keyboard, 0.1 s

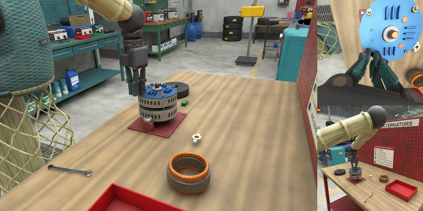R -86 274 727, 0 100 -1, 69 -1 -72, 9. Camera 424, -2 42 91, 100 4 0

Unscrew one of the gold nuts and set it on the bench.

> d1 s1 q6 x3
